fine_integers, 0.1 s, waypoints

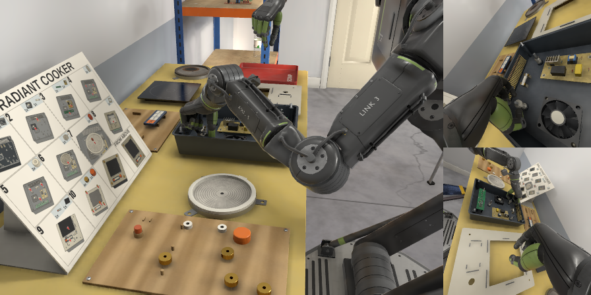R 383 -322 195, 1 1 -100, 53 85 1, 6, tips 15 32 125, 16 61 125, 6 43 74, -10 41 66, -22 39 59. L 519 48 30, 6 -1 -100, -73 68 -5, 16, tips 17 -25 107, 17 -68 108, 6 -44 69, -10 -41 62, -21 -39 56. Base. Camera 293 965 506, 16 -87 -47, -98 -18 0
38339,-32238,19523,8655,30147,152,571,1483,3167,12462,1554,6135,12541,644,4342,7439,-993,4050,6605,-2159,3925,5948,51916,4825,2985,-12416,28274,-552,1552,1651,-2547,10682,1742,-6811,10755,627,-4388,6941,-998,-4089,6212,-2138,-3949,5635,0,0,0

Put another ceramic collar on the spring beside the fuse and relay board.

38350,-32273,19505,8704,30111,212,584,1501,3188,12436,1544,6172,12545,642,4332,7437,-998,4048,6614,-2137,3928,5955,51872,5033,5266,-12466,28351,-499,1450,1677,-2648,10689,1737,-6829,10742,627,-4369,7392,-996,-4117,6458,-2138,-3949,5835,-29,-11,-1
